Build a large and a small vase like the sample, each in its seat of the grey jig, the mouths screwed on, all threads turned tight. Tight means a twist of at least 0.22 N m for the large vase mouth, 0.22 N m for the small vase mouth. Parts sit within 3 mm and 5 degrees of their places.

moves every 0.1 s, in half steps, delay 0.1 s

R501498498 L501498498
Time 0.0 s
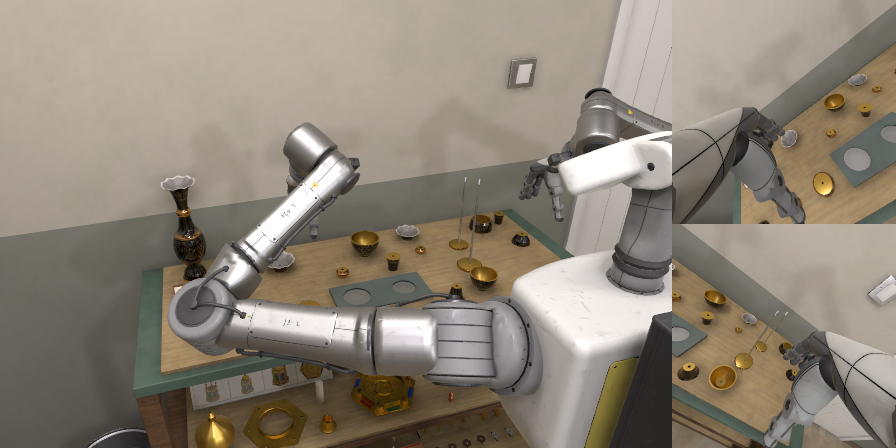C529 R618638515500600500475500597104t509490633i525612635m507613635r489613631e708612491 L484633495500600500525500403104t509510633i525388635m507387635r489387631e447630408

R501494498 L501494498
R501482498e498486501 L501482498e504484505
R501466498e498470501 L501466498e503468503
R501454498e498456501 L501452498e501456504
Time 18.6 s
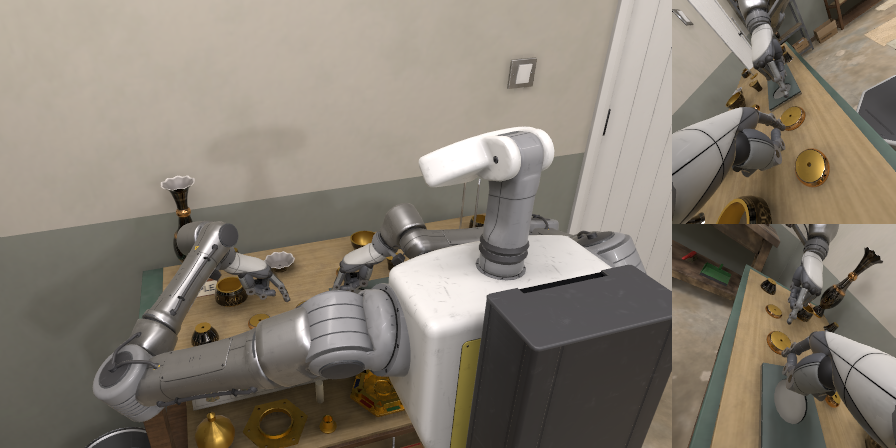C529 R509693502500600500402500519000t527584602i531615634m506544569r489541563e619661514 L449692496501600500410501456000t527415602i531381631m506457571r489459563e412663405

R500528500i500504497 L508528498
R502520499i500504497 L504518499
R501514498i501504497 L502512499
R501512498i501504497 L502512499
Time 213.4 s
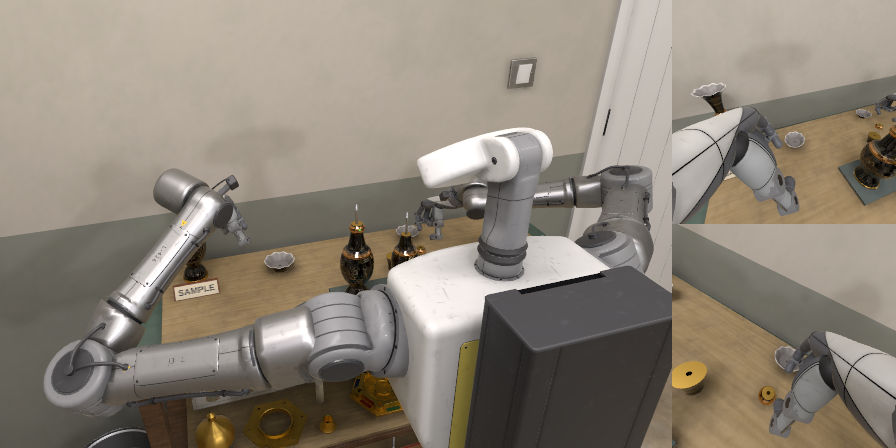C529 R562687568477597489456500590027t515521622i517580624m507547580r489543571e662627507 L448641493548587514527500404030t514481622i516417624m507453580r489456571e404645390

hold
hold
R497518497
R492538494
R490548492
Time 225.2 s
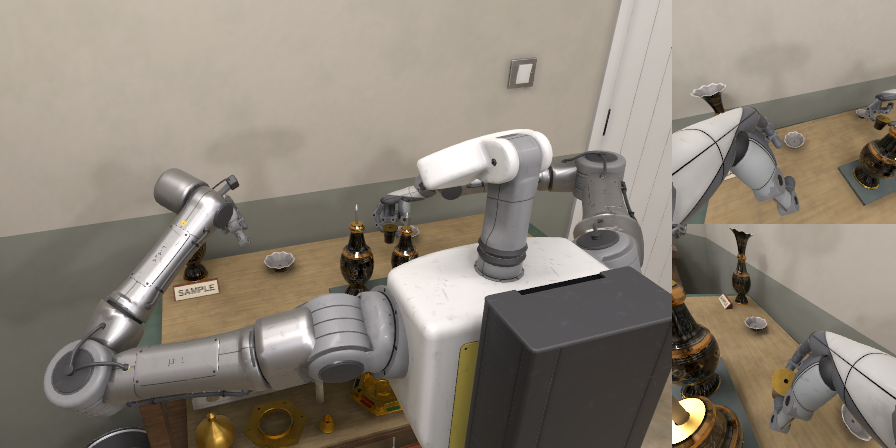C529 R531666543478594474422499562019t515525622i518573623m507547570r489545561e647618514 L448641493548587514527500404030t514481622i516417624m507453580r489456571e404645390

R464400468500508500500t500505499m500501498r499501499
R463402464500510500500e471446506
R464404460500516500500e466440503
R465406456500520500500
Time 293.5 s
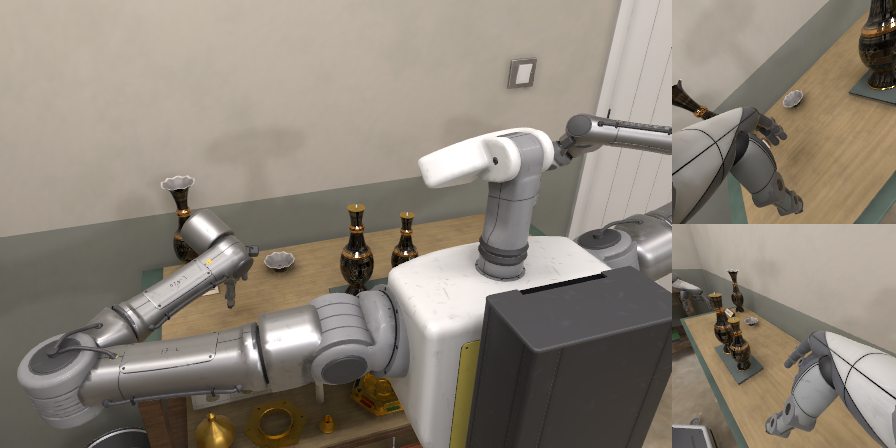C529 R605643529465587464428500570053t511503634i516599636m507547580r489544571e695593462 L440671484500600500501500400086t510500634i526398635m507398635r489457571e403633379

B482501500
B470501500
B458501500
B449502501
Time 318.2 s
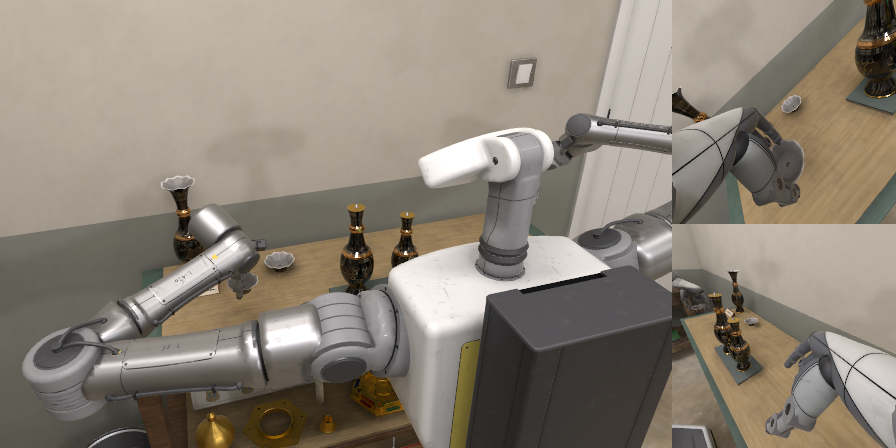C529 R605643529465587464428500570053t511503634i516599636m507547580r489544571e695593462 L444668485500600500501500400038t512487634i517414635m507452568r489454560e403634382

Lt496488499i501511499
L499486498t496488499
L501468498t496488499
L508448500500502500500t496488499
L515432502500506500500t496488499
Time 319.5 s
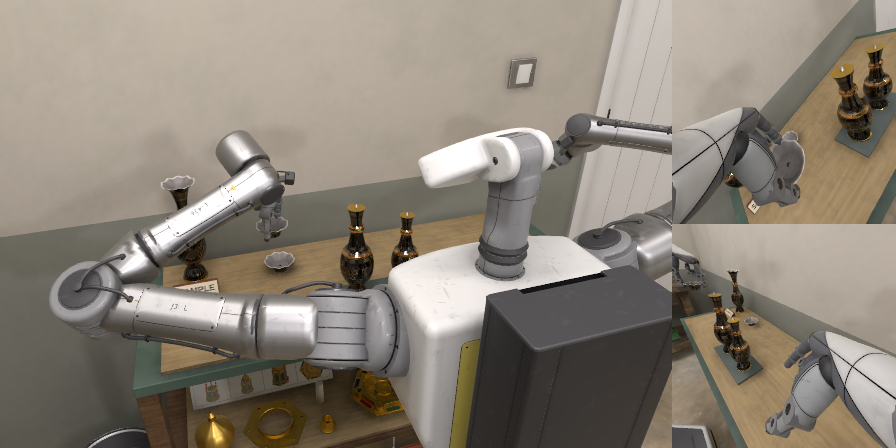C529 R605643529466587464428500569053t511503634i516599636m507547580r489544571e695593462 L465634493500600500489500401038t512487634i518414635m507452568r489454560e404621411

L585448529501510498500t497488499
L587454528500510500500t497488499
L589460529500510500500t497488499
L591466531502510499500t497488499
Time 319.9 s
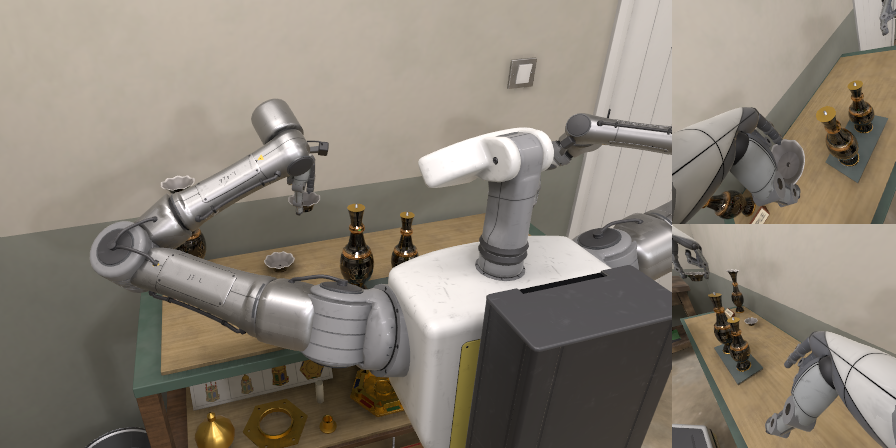C529 R605643529466587464428500569053t511503634i516599636m507547580r489544571e695593462 L484622499500600500481499402038t512487634i518414635m507452568r489454560e412615435

L593474530502510499500t497488499i500510499
L595482530501510498500t497488499
L595490530501510498500t497488499
L593498530502510499500t497488499
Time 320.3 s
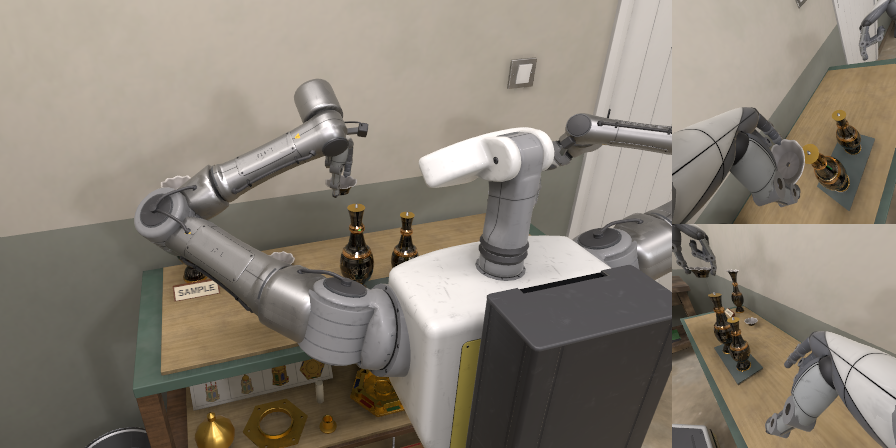C529 R605643529466587464428500569053t511503634i516599636m507547580r489544571e695593462 L504617507500600499474499403038t512487634i517414635m507452568r489454560e425610454

L593508530502510499500t498488499
L591520531501510498500t498488499
L587532528501510498500t498488499
L580544526501510498500t498488499
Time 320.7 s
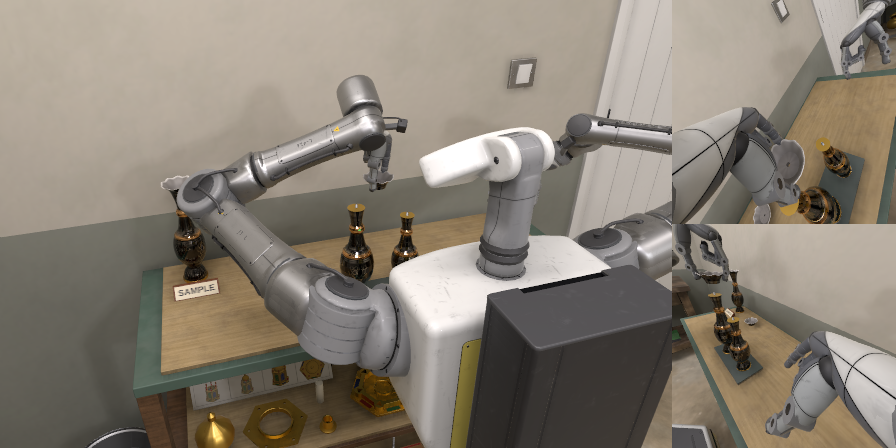C529 R605643529465587464428500569053t511503634i516599636m507547580r489544571e695593462 L528620515499600499466499406038t512487634i517414635m507452568r489454560e444610472

L564554522501508498500t498488499
L544558515503508497500t498488499
L522552506504506499500t498488499
L509542502502504499500t498488499
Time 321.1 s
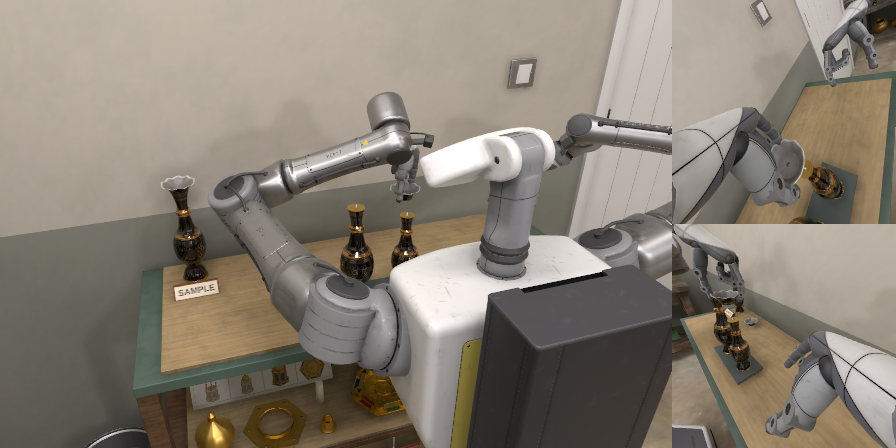C529 R605643529465587464428500570053t511503634i516599636m507547580r489544571e695593462 L540630519500600499461499408038t512487634i517414635m507452568r489454560e450615476

L501526498t498488499
Lt498488499
Lt498488499
Lt498488499
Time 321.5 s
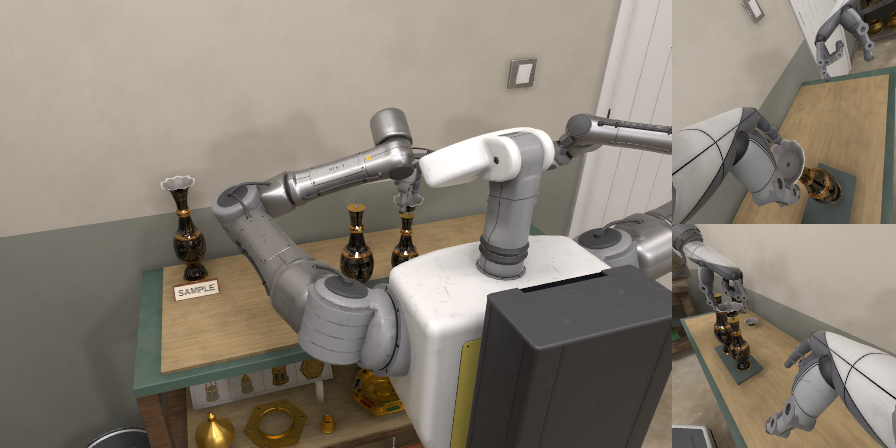C529 R605643529465587464428500570053t511503634i516599636m507547580r489544571e695593462 L541636520500600500459500409038t512487634i517414635m507452568r489454560e451620477

L498498499t498488499
Lt498488499
Lt498488499
L497498497t498488499
Lt498488499
Lt498488499
Lt498488499
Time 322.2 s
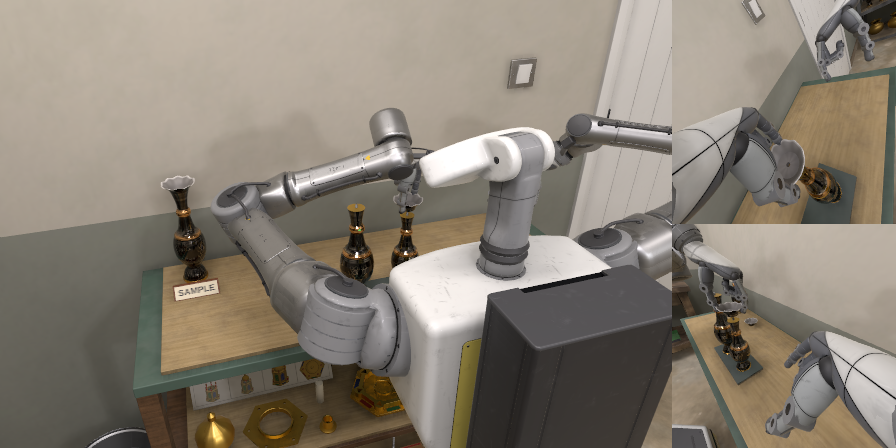C529 R605643529465587464428500570053t511503634i516599636m507547580r489544571e695593462 L541636520500600500459500409038t512487634i517414635m507452568r489454560e450620477

Lt498488499
Lt498488499
Rt500498500i501503500m499500507 Lt498488499
Rt499494500i505508500m498506526 Lt498488499
Rt498490499i506509500m499531547 Lt498488499
Rt498489499i505507500m502557545 Lt498488499
Ri503503500m505556528 Lt498488499
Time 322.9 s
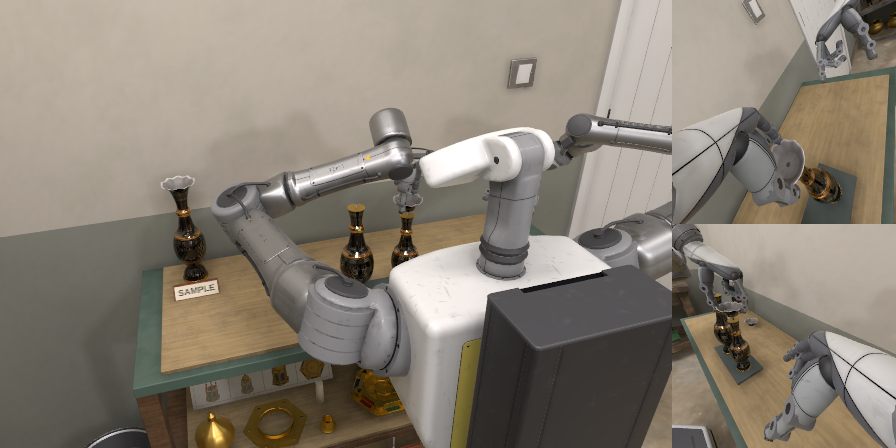C529 R605643529465587464428500570074t510495634i524611635m507560619r489544571e695593462 L541636520500600500459500409038t512487634i517414635m507452568r489454560e450620477

Rm500534507 Lt498488499
Rm499516500 Lt498488499
Lt498488499
R493500498499500502500t501505501i500498501m499496500 Lt498488499
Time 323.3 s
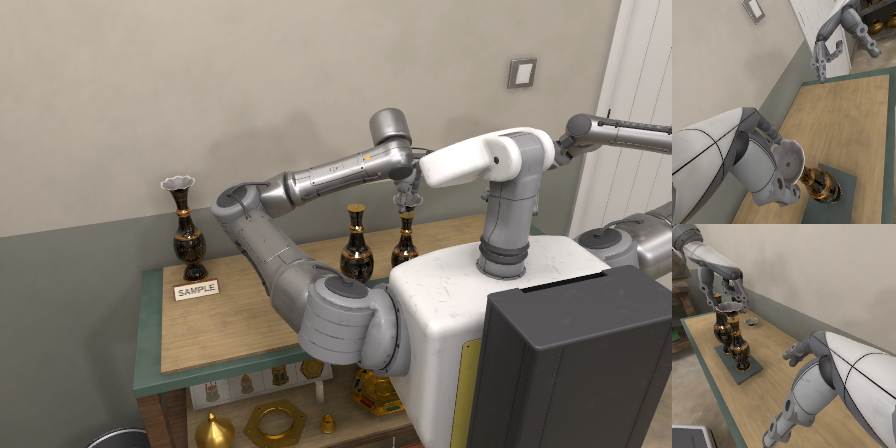C529 R605643529465587464428500570104t509490633i526613635m507610635r489544571e695593462 L541636520500600500459500409038t512487634i517414635m507452568r489454560e450620477

R476510496495502505500t501507501i500494501m500495500 Lt498488499
R454520498491504511500i500491501m500495500 Lt498488499
R432532502484506519500t501504500i500496500m500496500 Lt498488499
R421540505480508524500t501504500i500497499m500496500 Lt498488499
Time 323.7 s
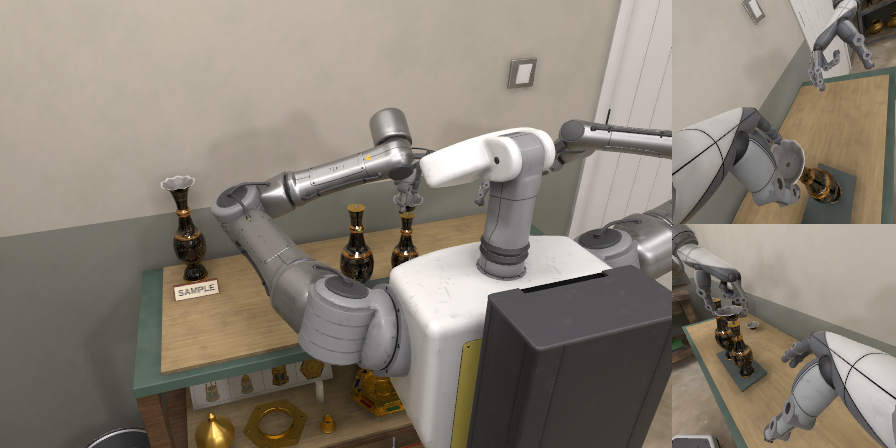C529 R595647529457580459430499571091t510497634i526604636m507605635r489544571e693596468 L541636520500600500459500409038t512487634i517414635m507452568r489454560e450620477

R413546507476510527500t500501500i500501500m500499500 Lt498488499
R409546509476512527500t500505501i500498500m500498500r500500499 Lt498488499
R410546510478512527500t500501500m500499500r499500500 Lt498488499
R410546510478510527500t500504500m500498500r500500499 Lt498488499
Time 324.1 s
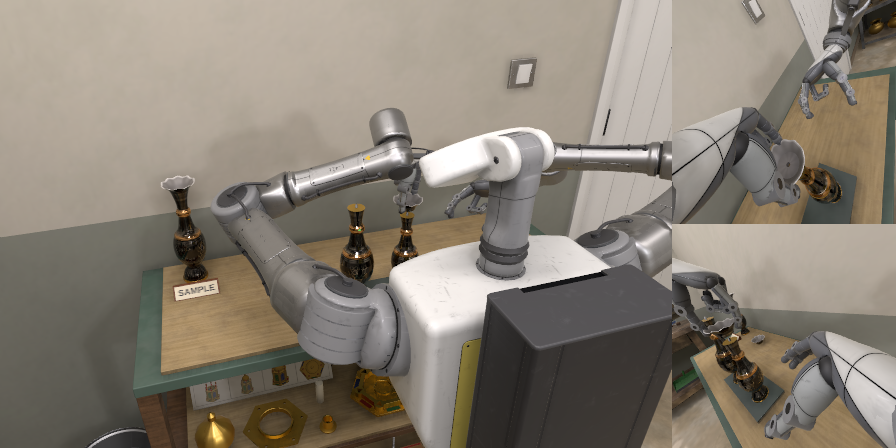C529 R578656531442565450435499576086t510501634i526603636m507602635r489544571e689602479 L541636520500600500459500409038t512487634i517414635m507452568r489454560e450620477

R408548507478510527500t500508500i499497500m500496500r500500498e466586559 Lt498488499
R415546499478510527500t500498500i500501500m501500500r501500500e468602550 Lt498488499
R429538482483510521500t499497500i500500499m500501500r500500501e476586532 Lt498488499e501502502
R442530470488508516500t499495499i500501500e481554522 Lt498488499
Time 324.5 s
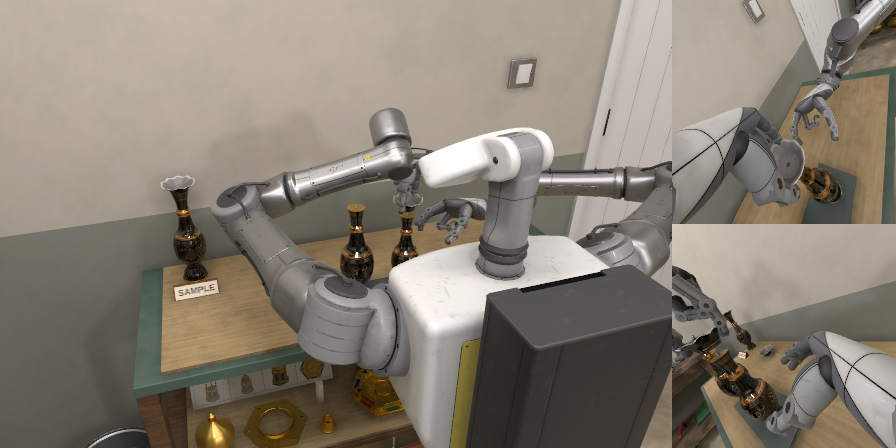C529 R559665532429544445439500579081t511503635i525602636m507600635r490544570e682619491 L541636520500600500459500409038t512487634i517414635m507452568r489454560e450620477

R449524464 Lt498488499
R454520467 Lt498488499
R456518467 Lt498488499
R458518468 Lt498488499
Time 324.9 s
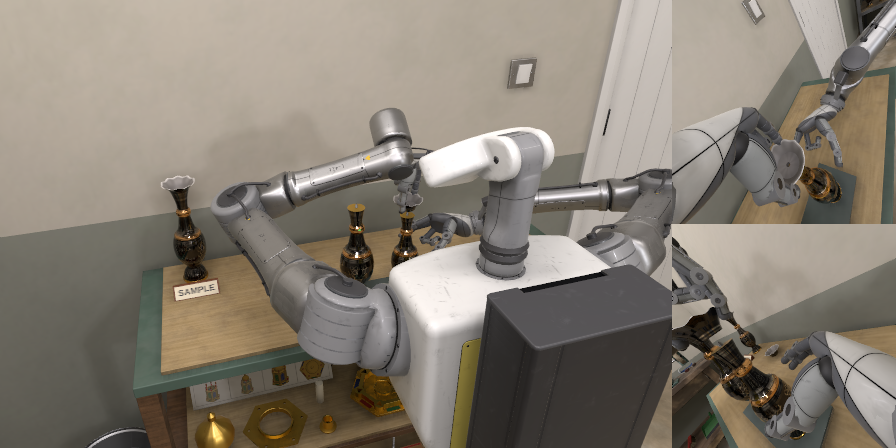C529 R548670526425538446441500581085t510500634i525602636m507601635r489544571e677625496 L541636520500600500459500409038t512487634i517414635m507452568r489454560e450620477

R465516472 Lt498488499
R476510480 Lt498488499
R487504489 Lt498488499
Lt498488499
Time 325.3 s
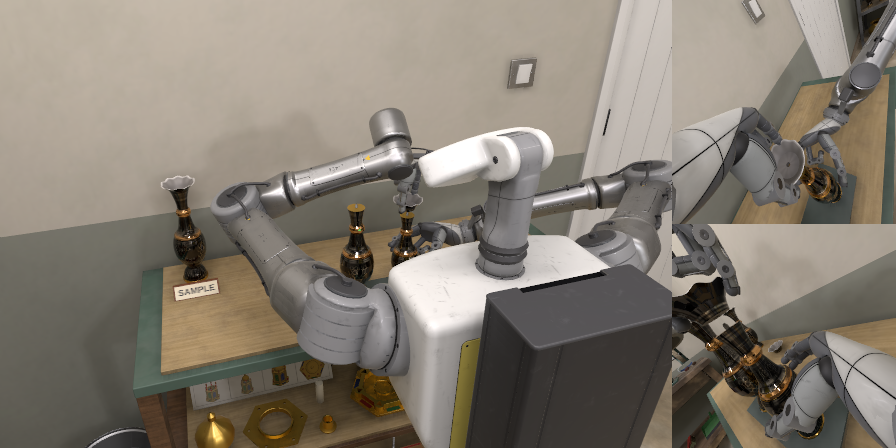C529 R542674521425538446441500581085t510500634i525602636m507601635r489544571e671621501 L541636520500600500459500409038t512487634i517414635m507452568r489454560e450620477

Lt498488499
Lt498488499
Rt501503500i500499500m500498500 Lt498488499
Rt501506500i500496500m500495500 Lt498488499
Lt498488499
Rt501506500i500496500m500495500 Lt498488499
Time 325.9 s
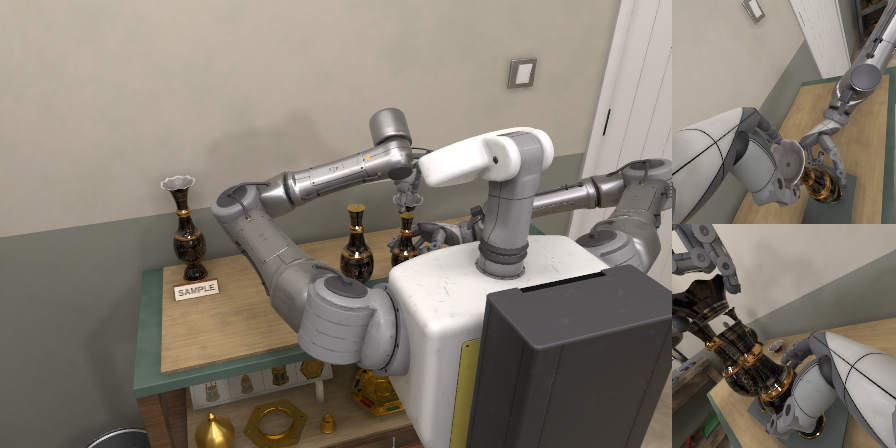C529 R542674521425538446441500581077t511505634i525599636m507597635r489544571e670621502 L541636520500600500459500409038t512487634i517414635m507452568r489454560e450620477

Rt501505501i500496500m500495500 Lt498488499
Rt501505501m500495500 Lt498488499
Rt501504500i500496500m500495500 Lt498488499
Rt500498500i500496500m500495500 Lt498488499
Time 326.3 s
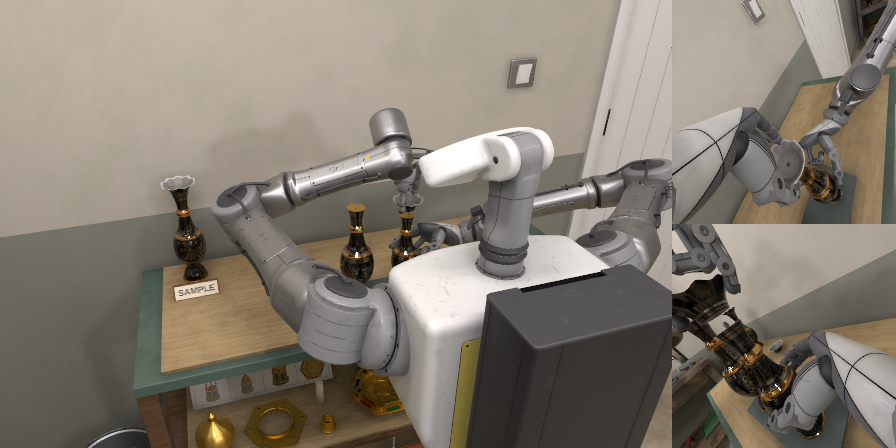C529 R542674521425538446441500581068t512509634i525595636m507593635r489544571e670621502 L541636520500600500459500409038t512487634i517414635m507452568r489454560e450620477

Rm501500500 Lt498488499
Ri500496500m500501500 Lt498488499
Ri500496500m500501500 Lt498488499
Rt500499500i500496500 Lt498488499
Ri500496500 Lt498488499
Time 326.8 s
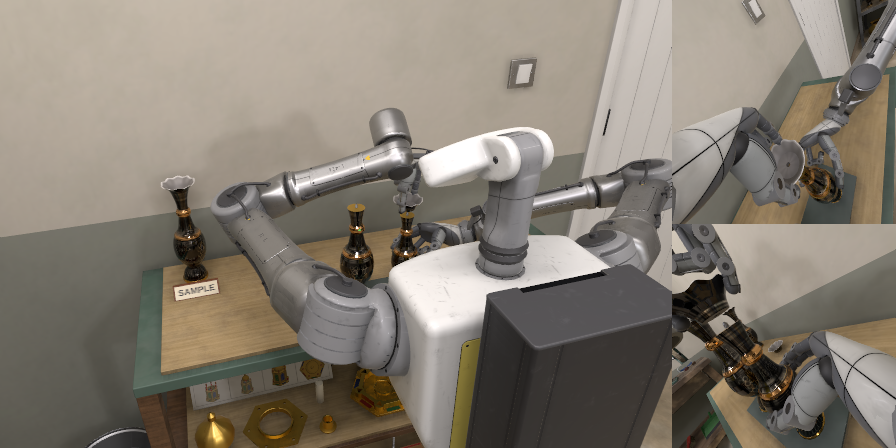C529 R542674521425538446441500581067t511507634i525589636m507592636r489544571e670621502 L541636520500600500459500409038t512487634i517414635m507452568r489454560e450620477

Ri500496500 Lt498488499
Rt500501500i500499500m500499500 Lt498488499
Rt500510499i500496499m500495499r500500499 Lt498488499
Rt501519499i499492499m500490499r500500497 Lt498488499
Rt501523498i499489499m500489498 Lt498488499
Rt501521498i499489499r500500497 Lt498488499
Rt501524497i499486498m500487497r500500497 Lt498488499
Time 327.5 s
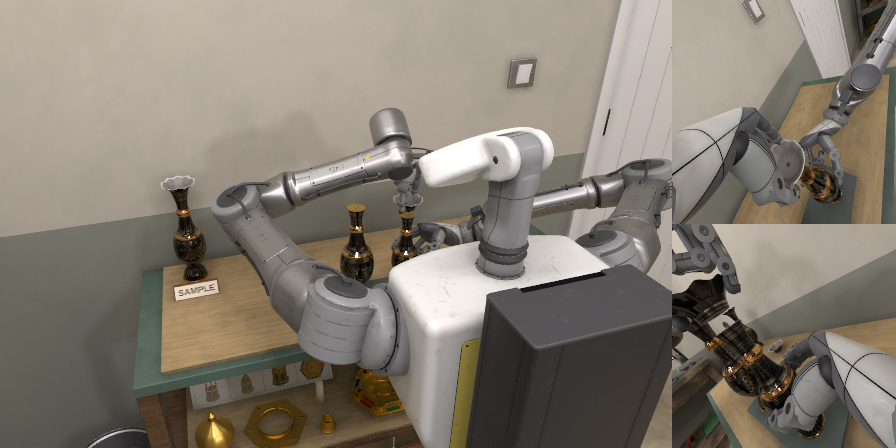C529 R542674521425538446441500581062t512510634i525586635m507590635r489544569e670621502 L541636520500600500459500409038t512487634i517414635m507452568r489454560e450620477

Rt501524497r500500497 Lt498488499
Rt501524497r500500497 Lt498488499
Rt501524497m499487498r500501497 Lt499488499
Rt501524497r500501497 Lt499488499
